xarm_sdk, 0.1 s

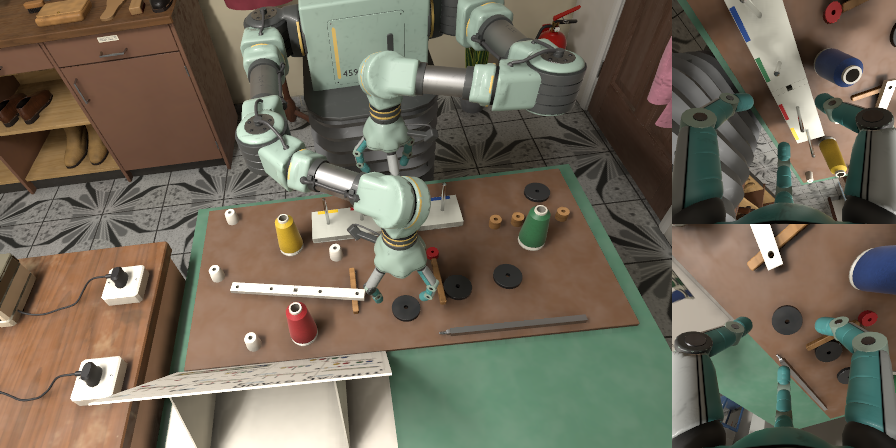R 592 -2 106, -1 -1 -100, -44 90 0, 80, tips 0 -48 147, 41 24 147, -41 24 147. L 342 9 164, 0 0 -100, 99 12 0, 79, tips 0 47 146, 41 -24 147, -41 -24 146. Base. Camera 1073 -63 878, -64 -5 -76, 6 99 -12
right.set_servo_cartesian([591.5, -1.8, 106.5, -179.9, -0.6, -154.1])
right.set_gripper_position(476)
right.move_thumb(0.0, -48.2, 146.6)
right.move_index(41.1, 23.9, 146.6)
right.move_middle(-41.2, 23.7, 146.7)
left.set_servo_cartesian([342.1, 9.3, 164.4, -180.0, 0.2, 96.8])
left.set_gripper_position(470)
left.move_thumb(0.0, 47.3, 146.2)
left.move_index(40.7, -23.6, 146.7)
left.move_middle(-41.1, -23.8, 146.4)
base.move(0.0, 0.0, 0.0)

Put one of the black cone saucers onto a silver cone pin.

right.set_servo_cartesian([591.8, 9.7, 72.0, -180.0, -0.2, -150.6])
right.set_gripper_position(481)
right.move_thumb(0.0, -48.0, 146.6)
right.move_index(40.9, 23.6, 146.4)
right.move_middle(-40.9, 23.5, 146.4)
left.set_servo_cartesian([337.7, 76.4, 162.2, -179.7, -0.2, 99.8])
left.set_gripper_position(475)
left.move_thumb(0.0, 47.5, 146.1)
left.move_index(41.1, -24.0, 146.7)
left.move_middle(-41.5, -24.1, 146.2)
base.move(0.0, -0.1, 0.0)
